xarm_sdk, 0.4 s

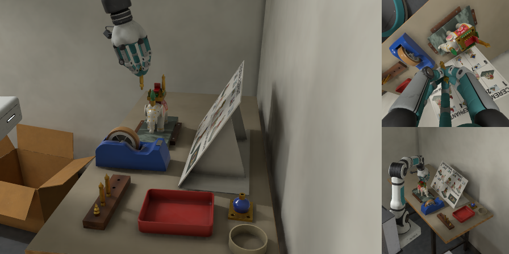R 531 240 263, 28 5 -96, 95 -15 27, 7, tips 0 -12 147, 11 -4 146, 8 9 147, -7 9 147, -11 -4 147. Camera 623 -812 547, 6 91 -41, 100 -6 1
arm.set_servo_cartesian([531.2, 240.4, 263.3, 164.4, -5.2, 82.3])
arm.set_gripper_position(40)
arm.move_thumb(0.0, -11.6, 146.8)
arm.move_index(11.1, -4.1, 146.3)
arm.move_middle(7.6, 9.4, 147.1)
arm.move_ring(-6.8, 9.2, 147.0)
arm.move_little(-10.5, -3.8, 147.2)

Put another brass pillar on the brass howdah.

arm.set_servo_cartesian([552.7, 336.1, 269.1, 165.3, -4.6, 85.0])
arm.set_gripper_position(0)
arm.move_thumb(0.0, -0.7, 140.8)
arm.move_index(0.1, -0.1, 139.3)
arm.move_middle(-2.4, -3.7, 137.1)
arm.move_ring(1.2, -3.7, 138.0)
arm.move_little(4.5, 1.2, 137.2)
